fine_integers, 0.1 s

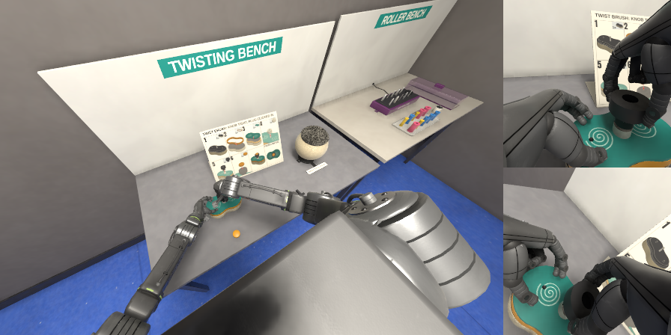R 504 -117 105, -2 0 -100, 99 13 -2, 45, tips 11 8 104, 20 65 105, 5 66 105, -8 34 51, -18 33 46. L 502 -65 67, 9 -70 -70, -99 -3 -10, 42, tips 14 -12 105, 20 -67 105, 5 -66 105, -8 -34 56, -17 -33 50. Base. Head -31 52. Camera 114 -40 790, 53 -32 -79, -52 -85 0
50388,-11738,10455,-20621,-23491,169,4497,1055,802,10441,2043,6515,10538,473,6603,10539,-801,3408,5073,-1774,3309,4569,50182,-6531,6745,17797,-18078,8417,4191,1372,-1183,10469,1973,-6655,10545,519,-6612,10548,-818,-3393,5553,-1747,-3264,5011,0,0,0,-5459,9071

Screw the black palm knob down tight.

50471,-11877,10599,-26593,-16679,48,3042,1600,3167,10038,1914,5351,10331,487,5287,10213,-805,3414,4960,-1774,3407,4403,50058,-6476,5804,17884,-18109,8316,4081,293,-1072,10393,1974,-6684,10542,337,-6275,10608,-905,-3396,5563,-1714,-3266,5012,-6,8,5,-5449,9070
